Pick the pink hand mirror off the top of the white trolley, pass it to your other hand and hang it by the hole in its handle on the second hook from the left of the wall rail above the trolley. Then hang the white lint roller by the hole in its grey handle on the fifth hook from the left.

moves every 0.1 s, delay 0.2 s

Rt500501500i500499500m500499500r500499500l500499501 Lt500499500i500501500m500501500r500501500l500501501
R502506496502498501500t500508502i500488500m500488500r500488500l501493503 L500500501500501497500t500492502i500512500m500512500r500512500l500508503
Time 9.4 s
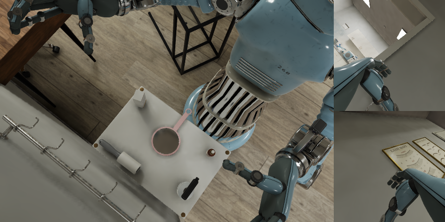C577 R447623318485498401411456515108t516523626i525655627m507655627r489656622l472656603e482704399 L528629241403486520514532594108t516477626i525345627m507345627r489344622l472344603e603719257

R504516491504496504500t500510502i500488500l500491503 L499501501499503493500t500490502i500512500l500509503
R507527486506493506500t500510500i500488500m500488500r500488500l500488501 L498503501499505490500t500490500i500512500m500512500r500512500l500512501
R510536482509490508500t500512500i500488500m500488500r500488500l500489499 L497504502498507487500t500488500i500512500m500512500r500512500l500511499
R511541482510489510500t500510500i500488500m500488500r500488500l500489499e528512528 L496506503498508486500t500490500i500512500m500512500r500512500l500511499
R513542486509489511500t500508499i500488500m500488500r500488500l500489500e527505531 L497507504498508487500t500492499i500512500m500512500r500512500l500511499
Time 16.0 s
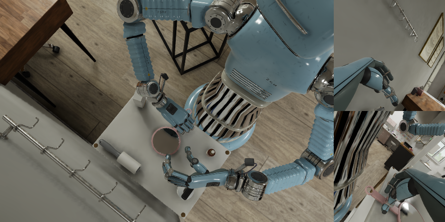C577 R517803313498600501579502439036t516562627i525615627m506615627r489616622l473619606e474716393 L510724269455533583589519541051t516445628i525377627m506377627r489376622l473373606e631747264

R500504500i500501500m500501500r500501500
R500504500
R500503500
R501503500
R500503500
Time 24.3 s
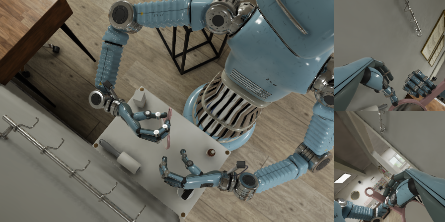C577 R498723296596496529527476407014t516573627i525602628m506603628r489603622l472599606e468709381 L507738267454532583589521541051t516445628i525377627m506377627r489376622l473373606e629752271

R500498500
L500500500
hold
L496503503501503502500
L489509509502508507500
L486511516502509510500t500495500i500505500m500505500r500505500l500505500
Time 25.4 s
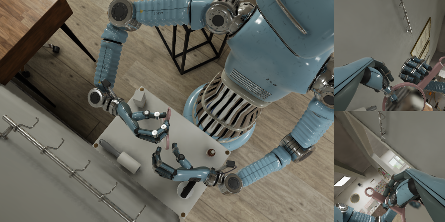C577 R498721296596495528526476407014t516573627i525602628m506603628r489603622l472599606e468708381 L501744278461525589590532530041t516440628i525382627m506383627r489381622l473379606e618757280

L497509513t500496499i500505500m500505500r500505500l500505500
L499506506t500496502i500505500m500505500r500505500l500505500
L501505502t500495500i500505500m500505500r500505500l500505500
L501504499t500494499i500505500m500505500r500505500l500505500
Li500505500m500505500r500505500l499505500
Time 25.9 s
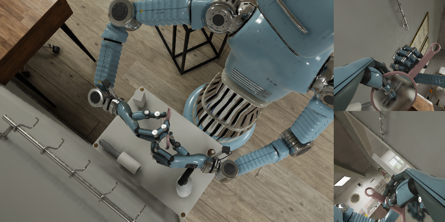C577 R498721296596495528526476406014t516573627i525602628m506603628r489603622l472599606e468708381 L499747286461527588590531531024t516431628i525390627m506390627r489389622l473387606e619759284

Li500505500m500505500r500505500l499505500
Li500505500m500505500r500505500l500505500
Li500505500m500505500r500505500l500505500
Lt500500499i500505500m500505500r500505500l500505500
Lt500498500i500505500m500505500r500505500l500505500
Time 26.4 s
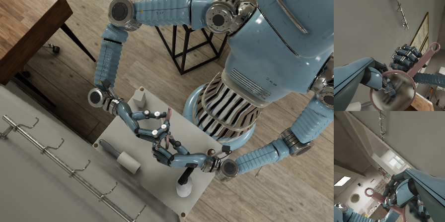C577 R498721296596495528526476407014t516573627i525602628m506603628r489603622l472599606e468708381 L499747287461527588590531531010t516425627i525398627m506398627r489397623l473395606e619759284

Lt500498500i500500499m500505500r500505500l500505500
Lt500496498i500502499m500501499r500505500l500505500
Lt501487494i499507497m500502498
Lt502480491i498513496m500505497r500503499
Lt502478490i497514496m500507498r500504499
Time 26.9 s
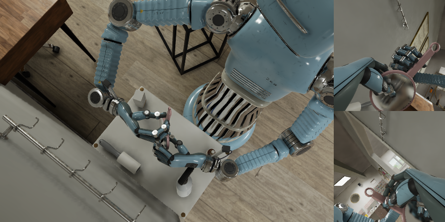C577 R498721296596495528526476407014t516573627i525602628m506603628r489603622l472599606e468708381 L499747286461527588590531531006t516425626i525401627m506403627r489404623l473403606e619759284

Rt500503499i500499499m500498499
Rt500499500i500499500m500499500
Rt500497500i500502500m500502500r500502500l500502500
Rt500496500i500505500m500504500r500505500l500505500
Rt500494501i500513500m500510499r500508500l500516500
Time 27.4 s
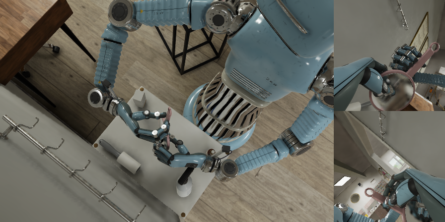C577 R498721296596495528526476407015t516572627i525602628m506604628r489603622l472599606e468708381 L499747287461527588590531530003t516423626i524402627m507404627r489405622l473403606e619759284

Rt500492500m500509499r500510500l500516500
Rt500497500i500506500m500505499r500507500
Rt500498500
Rt500497501
Rt500501498
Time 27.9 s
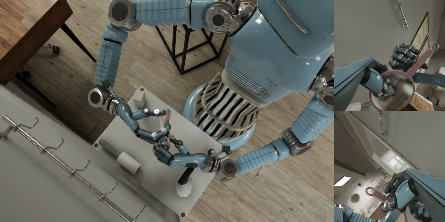C577 R498721296596495528526476407034t516564628i525614628m506614627r489614622l472617606e468708381 L499747286461527588590531531003t516423626i524402627m507404627r489405622l473403606e619759284

hold
Ri499499500
hold
hold
R494500498t500487501i500512500m500512500r500512500l501510499 L501503496
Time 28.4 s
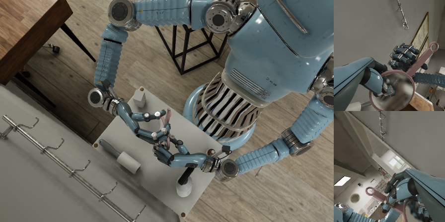C577 R498721296596495528526476407033t516564627i525614628m506614627r489615622l472617606e468708381 L499747286461527588590531531003t516423626i524402627m507404627r489405622l473403606e619759284

R485501495t500486501i500514500m500513500r500513500 L502502492
R477504492500502502500t500490501i500509500m500509500r500509500l500510500 L502500488
R474510491501506506500t500485500i500514500m500514500r500514500l500516500 L503499485
R475516491503508509500t500486499i500514500m500514500r500514500l500512501 L504498484
R477524491504510512500i500511499 L504494485
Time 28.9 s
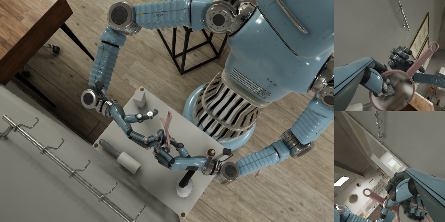C577 R489724293597499524523478405063t516549628i525629628m506629628r489629623l473633606e468708377 L500747282461527588590531531003t516423626i524402627m507404627r489405622l473403606e619758282

R480529490504511515500l500504500 L504494486
R483531489504510515500 L503492487
R485532489505510515500 L503487491
R486532488506510516500 L503481494
R487530488506510516500 L504478495501499498500
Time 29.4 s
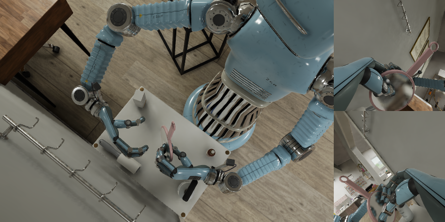C577 R478740286597523506509490401084t516539627i525640627m506640627r489640623l473643606e467708376 L502742275461524589590532531003t516423626i524402627m507404627r489405622l473403606e619757278

R488529488506510515500 L507482495501497494500
R489527488506511514500 L509484493501496492500
R490525488507511514500 L509483490501495491500e519482473
R489524490507511514500 L507480487500495490500e516477469
R489522490506512514500 L506477484500494490500e510476470
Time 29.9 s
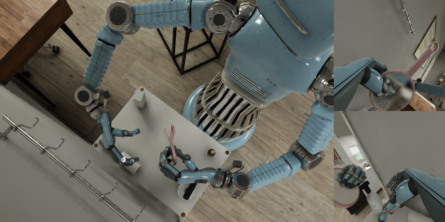C577 R471757279587549493491502400084t516539627i525640627m506640627r489640622l473643606e467706378 L505732272459527587591521536003t516423626i524402627m507404627r489405622l473403606e626751268

R490521491505512514500 L505475482501494489500e506476472
R491519493505512513500 L505473481502494489500
R491518494505512513500 L506470482503493489500
R491517495504512513500 L507468483505492488500
R491517496503513513500 L508468486506491488500
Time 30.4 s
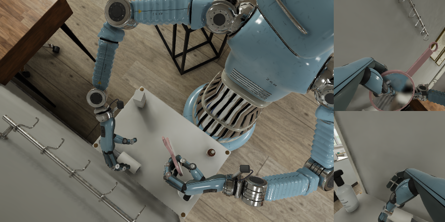C577 R465770273568571482468507406084t516539627i525640627m506640627r489640622l473643606e466702380 L508718262455534583588501547003t516423626i524402627m507404627r489405622l473403606e630737252

R492517496503513513500 L510467489507490489500
R493517497502512513500 L511467493508489490500
R493518498502510512500 L511468497509488490500
R495519500502508510500 L511468501510488491500i499513496r500504498
R497518500501507508500 L510469503511487492500
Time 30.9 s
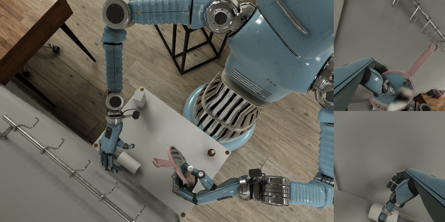C577 R459780271545585472446501416084t516539627i525640627m506640627r489640622l473643606e465699376 L513701256446533577574476562003t516423626i524402627m507404627r489405622l473403606e627722241

R499513500501505505500 L510472506511487493500
R500506500 L509473508511487493500
R500501500 L506475509510486494500
L503477510510486494500
L501481509510486495500
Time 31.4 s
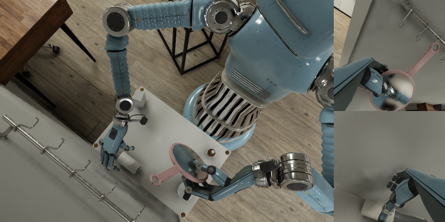C577 R458786271536589471440497420084t516539627i525640627m506640627r489640622l473643606e465701373 L518685258431527567552454572003t516423626i525403627m507404627r489405622l473404606e620706234

L498485507509487496500
L494491503507489497500
L490497497505492498500
L491500495504495499500
L496501497
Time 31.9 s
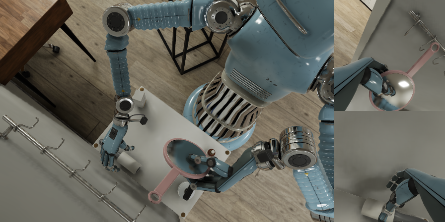C577 R458786271536589471440498420084t516539627i525640627m506640627r489640622l473643606e465701373 L515678260419523553531440574003t516423626i525403627m507404627r489405622l473404606e608694231

L499500500
hold
hold
L499503499501501500500
L497507498502502500500
L496509497502503500500
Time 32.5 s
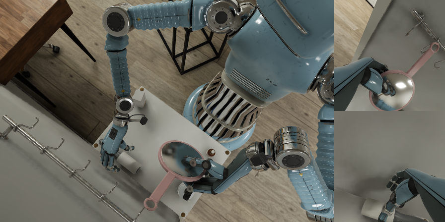C577 R458786271536589471440498420084t516539627i525640627m506640627r489640622l473643606e465701373 L513678259418522552530438573003t516423626i525403627m507404627r489405622l473404606e607695232

L496509498502503500500
L497509498
L497511498500501501500
L498512498499501502500
L498513496497500503500
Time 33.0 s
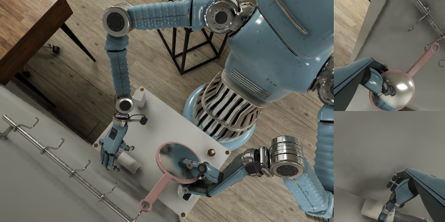C577 R458786271536589471440498420084t516539627i525640627m506640627r489640622l473643606e465701373 L511683258420521557533436570003t516423626i525403627m507404627r489405622l473404606e609700233

L495515493494499505500
L492518490491500507500
L490519487488500509500
L489518484487500510500
L487516482487500511500
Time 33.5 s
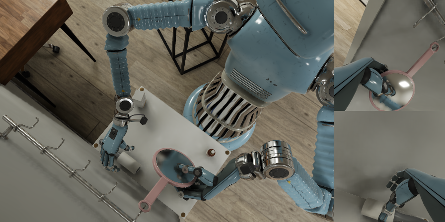C577 R458786271536589471440498420084t516539627i525640627m506640627r489640622l473643606e465701373 L508692254419520555539448576003t516423626i525402627m507404627r489405622l473404606e615711236

L486514481486499511500
L486513481486499511500
L487511482487500510500
L488509483488500510500
L488507483489499509500
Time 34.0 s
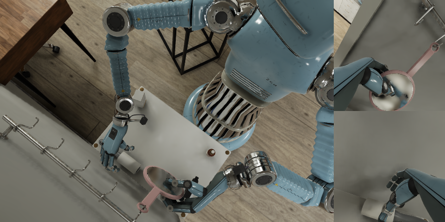C577 R458786271536589471440498420084t516539627i525640627m506640627r489640622l473643606e465701373 L500700243415517550546477586003t516423626i525403627m507404627r489405622l473404606e620725242

L488505484489499509500
L490504486490499508500
L494503491494499505500
hold
hold
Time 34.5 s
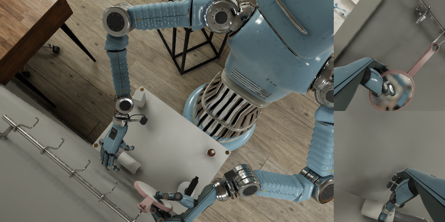C577 R458786271536589471440498420084t516539627i525640627m506640627r489640622l473643606e465701373 L494704235413514547548503588003t516423626i525403627m507404627r489405622l473404606e619732247

hold
hold
Lt502484493i498509497m499505498r500502499
Lt501495498i499503499m500502499r500501500
Lt500501500i500499500m500499500r500499500l500499500
Lt500503500i500497500m500497500r500497500l500496500
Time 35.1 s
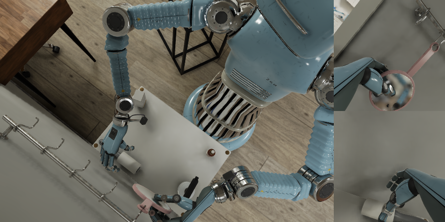C577 R458786271536589471440498420084t516539627i525640627m506640627r489640622l473643606e465701373 L494704235412513546547504588004t516423626i524402627m507404627r489405622l473404606e619733248

Lt500503501i500495500m500495500r500495500l500494500
Lt500510500i500487500m500485500r500487500l500484500
Lt499514500m500488500r500487500l500487501
Lt499507500i500494500r500490500l500490500
Lt500499500m500499500
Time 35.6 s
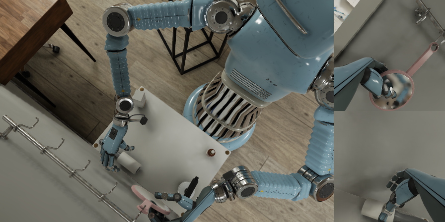C577 R458786271536589471440498420084t516539627i525640627m506640627r489640622l473643606e465701373 L494704235412513546547504588027t516434627i525390627m507390627r489393622l473389606e619733248

Lt501497500
R500501500 L502499499t500500499
R501509499 L511498491t501497498e515491493
R502518498 L521496482
R502521497 L527495478
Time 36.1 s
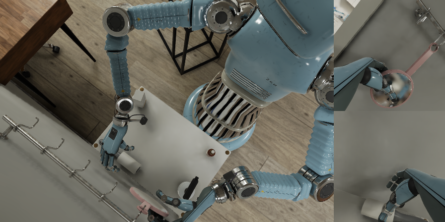C577 R458788271536589471440498420084t516539627i525640627m506640627r489640622l473643606e465702373 L495703233412513546547504588030t516436627i525389627m507389627r489389622l473386606e622731246

R502520498500499500500t500505500i500495500m500495500r500495500l500495500 L528495480
R503518498 L532496489
R503516498t500505500i500494500m500495500r500495500l500496500 L537496499
R504512497t500501500i500499500m501500500r500496500l500497500 L543497509
R503509497t500504501i500496501m500498500r500494500l500494500 L543498515e545490514
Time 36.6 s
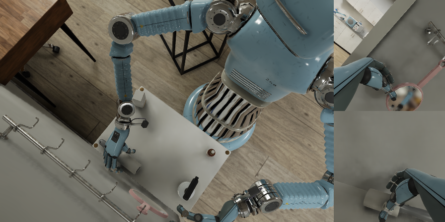C577 R459799269537589471441498419073t516545628i525634627m506635627r489635622l473638606e469713371 L512701226412513546547503588027t516433627i525389627m507389627r489388622l473385606e640724245

R503506499t500505500i500495500m500495500r500496500l500496500 L527499512
R501503500r500495500l500496500
Rt500503500i500495500m500495500r500495500l500496500 L499500501
R500500499t500505500i500495500m500495500r500495500l500496500
R501499500i500495500m500495500r500495500l500496500
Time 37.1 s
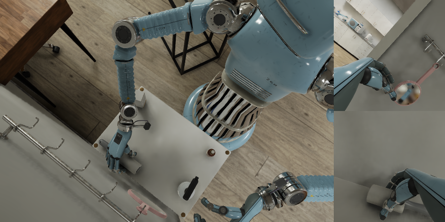C577 R460802268536589471441498419062t516550628i525628627m506629627r489627622l473630607e470716370 L524701230412513546547503588027t516433627i525389627m507389627r489388622l473385606e653721250

Rt500504500i500495500m500495500r500495500l500496500
Rt500504499i500495500m500495500r500495500l500496500 L500500500
Ri501500500m500495500r500495500l500496500
Rt500499500i500501500m500495500r500495500l500496500
Rt500506500i500494500m500497500r500499500l500496500
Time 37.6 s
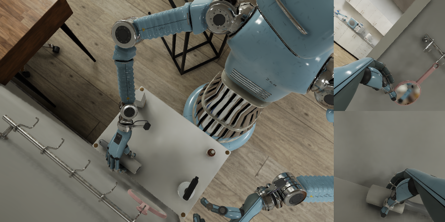C577 R460802268536589471441498419050t516556628i525623627m506622627r489621622l473624606e470716370 L524701230412513546547504588027t516433627i525389627m507389627r489388622l473385606e653721249

R500498500t500516499i499487499m500495499r500497500
R501490502498499501500t500525497i499484498m500493498r500496500
R502479504496498501500
R504468507495496501500t501522497i499482498m500490499r500495499l500498500
R506460508493494501500m500489498
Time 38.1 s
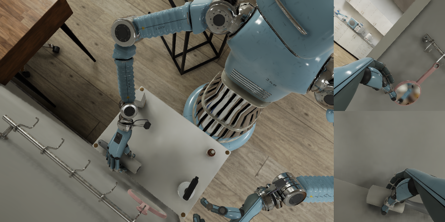C577 R461797269536588469442495419044t516561628i525621627m506622627r489620623l473620606e470715374 L524701230412513546547503588027t516433627i525389627m507389627r489388622l473385606e653721250

R507454510491492501500
R508451512491491500500
R507449514492490499500
R507448514492490499500
R506448514493489499500
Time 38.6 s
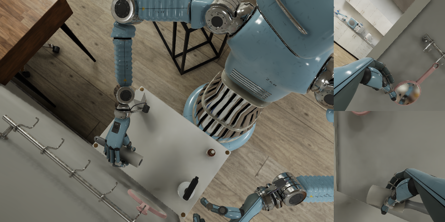C577 R464772275540584462455482413043t516561628i525621627m506621627r489620623l473619606e471709391 L524701230412513547547504588027t516433627i525389627m507389627r489388622l473385606e653721250

R504448514495489499500
R503448513497489499500
R504447513498488498500e501479512
R503447512499488499500e500477509
R503448512501488499500e498472505
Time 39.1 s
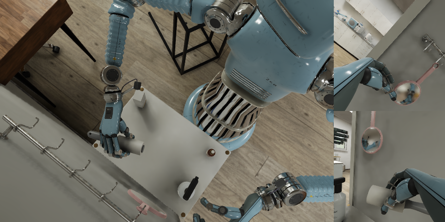C577 R467743282549580465473476407043t516561628i525621627m506621627r489620623l473619606e473700403 L524700230412513546547504588027t516433627i525389627m507389627r489388622l473385606e653721250

R503447512502488500500
R503446511502488501500
R503446510502488502500
R504446510503488502500
R505445510503488503500
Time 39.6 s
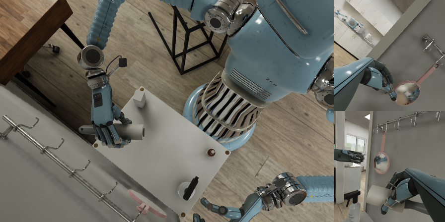C577 R469715289553582479495478402043t516561628i525621627m506621627r489620623l473619606e472683404 L524701230412513546547504588027t516433627i525389627m507389627r489388622l473385606e653721250

R505446509503488504500
R506446508502488504500
R507446508502488504500
R508445507501488505500
R508446505500487505500
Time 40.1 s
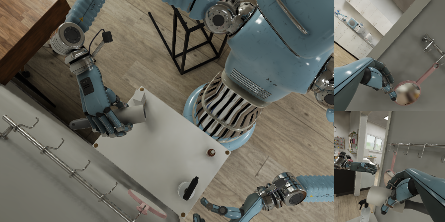C577 R472686295549587495519484403043t516561628i525621627m506621627r489620623l473619606e470674397 L524701230412513546547504588027t516433627i525389627m507389627r489388622l473385606e653721250

R508445503499487505500
R507447500498487505500
R503454496497487505500
R499464491496488504500
R495479487496491502500
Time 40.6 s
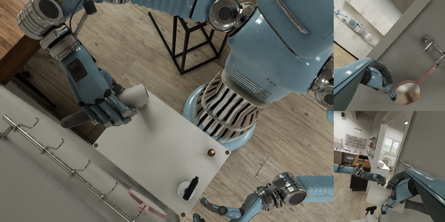C577 R475658297540592504543485411043t516561628i525621627m506621627r489620623l473619606e465668378 L524700230412513546547504588027t516433627i525389627m507389627r489388622l473385606e653721250

R492493487498495501500
R494499492499498500500
hold
hold
hold
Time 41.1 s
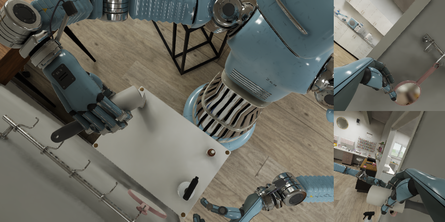C577 R472653292538592504551482416043t516561628i525621627m506621627r489620623l473619606e465665365 L524701230412513546547503588027t516433627i525389627m507389627r489388622l473385606e653721250

R501502499500501499500
R500504499499502498500
R500505499499502498500
R501505499500502498500
R501505499500502498500
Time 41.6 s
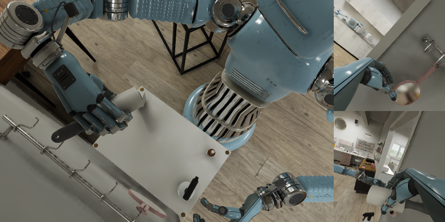C577 R473654291540592502549481415043t516561628i525621627m506621627r489620623l473619606e464667368 L524701230412513546547504588027t516433627i525389627m507389627r489388622l473385606e653721250

R501505499
R500505500499501499500
R500505500
R500505500
R500506500
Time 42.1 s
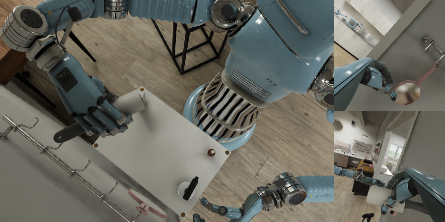C577 R473657291542591501547479414043t516561628i525621627m506621627r489620623l473619606e464669370 L524701230412513546547504588027t516433627i525389627m507389627r489388622l473385606e653721250

R500507500
R500508500500500499500e499508501
R500508500499500499500
R500509499499500499500
R499509500498499500500
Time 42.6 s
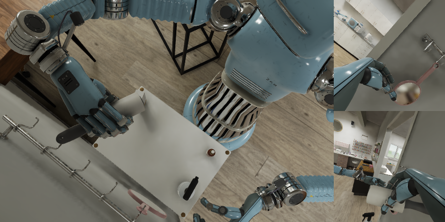C577 R473662290543590500546478414043t516561628i525621627m506621627r489620623l473619606e464673372 L524701230412513546547503588027t516433627i525389627m507389627r489388622l473385606e653721250

R499511501497499501500
R498514501495498504500
R497516502492497507500
R496518502490496509500
R496517502490496509500
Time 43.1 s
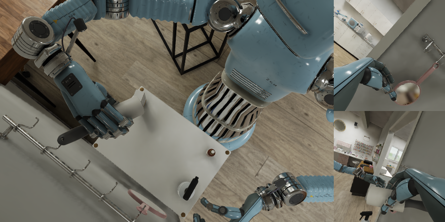C577 R472668290538592493551473418043t516561628i525621628m506621627r489620622l473619606e464677375 L524701230412513546547504588027t516433627i525389627m507389627r489388622l473385606e653721250

R497511501494498505500
hold
R500500500500500500500
hold
hold
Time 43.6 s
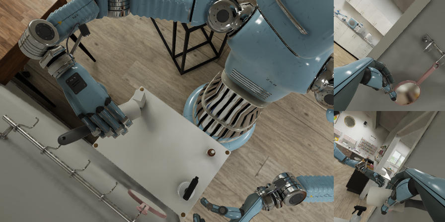C577 R470673290529594484556470423043t516561628i525621628m506621627r489620622l473619606e464680378 L524701230412513546547504588027t516433627i525389627m507389627r489388622l473385606e653721249

R497508499496498504500
R494516499491496509500
R492519498489496511500
R491518497489496512500
R490518496490496512500
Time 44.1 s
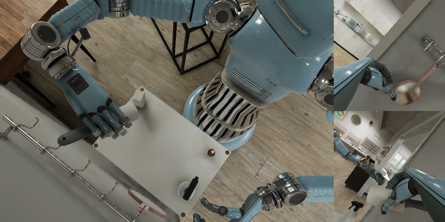C577 R467679289519595474563468429043t516561628i525621628m506621627r489620622l473619606e464683380 L524701230412513546547504588027t516433627i525389627m507389627r489388622l473385606e653721250

R489517495490496512500
R488517494489497512500
R488516493489497512500
R488514492490497513500
R487514492491498513500
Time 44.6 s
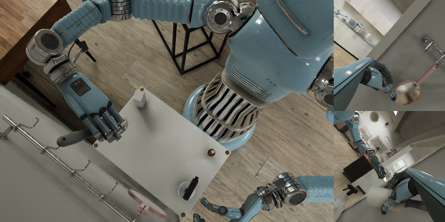C577 R460688285498589455575471440043t516561628i525621628m506621627r489620622l473619606e464690380 L524700230412513546547504588027t516433627i525389627m507389627r489388622l473385606e653721249

R487513491490498512500
R487511490490498512500
R486511490490499513500e501514494
R486510490490499513500
R486508489490499513500
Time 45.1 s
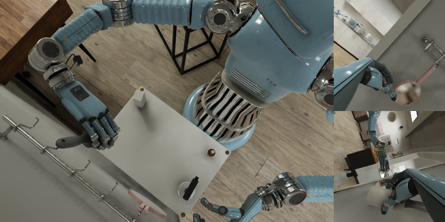C577 R451694279480575438583480448043t516561628i525621628m506621627r489620622l473619606e465696378 L524701230412513546547503588027t516433627i525389627m507389627r489388622l473385606e653721250

R487506489489499513500
R488505491489500513500
R490503493490500512500
R495501496493500507500
hold
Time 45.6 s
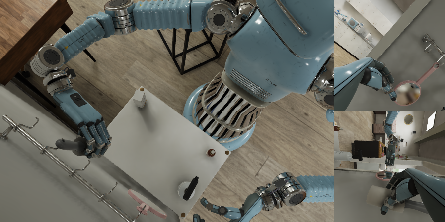C577 R444697273465554424588491453043t516561628i525621628m506621627r489620622l473619606e466702376 L524701230412513546547503588027t516433627i525389627m507389627r489388622l473385606e653721250

R500499500
R500499500500500501500
hold
Rt501516497i498486498m500492498r501496500l500499500
R501499501t500505500i499495500m500497500r500499500
